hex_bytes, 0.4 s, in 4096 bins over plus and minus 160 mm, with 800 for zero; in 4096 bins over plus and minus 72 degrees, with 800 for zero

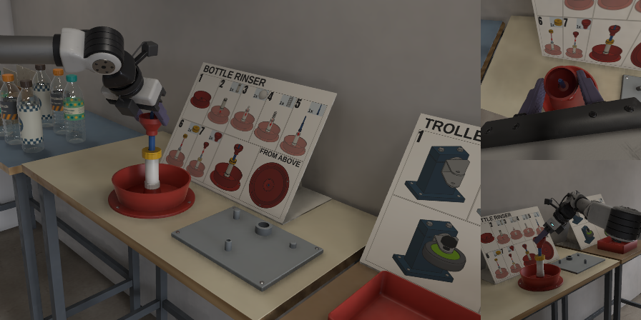R -175 293 976, 24 71 66, 94 0 -34, 52. Base. Camera 1287, 2 36 93, 100 -5 0

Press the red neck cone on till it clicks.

77680488B8047F5805A0D800800800
